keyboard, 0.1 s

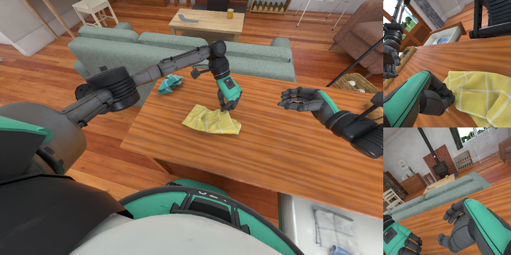R 306 344 296, -76 43 48, 54 0 84, 32, tips 15 23 124, 21 70 125, 4 70 125, -13 71 121, -28 73 109. L 124 444 337, 1 100 -2, -63 2 78, 0, tips 14 -45 123, 24 -46 124, 3 -49 126, -13 -47 122, -28 -49 109. Base. Head 15 54. Camera 1277, -3 87 49, 100 3 0

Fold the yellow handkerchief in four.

-
